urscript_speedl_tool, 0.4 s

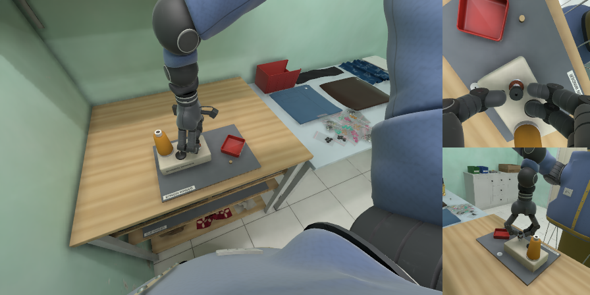R -95 446 387, 0 100 1, -20 1 -98, 28, tips 0 -26 158, 15 25 160, -15 25 160. Camera 545, 0 78 63, 100 0 0

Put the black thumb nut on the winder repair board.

speedl(in_tool([0.001, -0.012, -0.002, 0.00, 0.01, 1.86]), a=5)
rq_move(208)
set_thumb([0.000, 0.000, 0.000])
set_index([0.000, 0.000, 0.000])
set_middle([0.000, 0.000, 0.000])
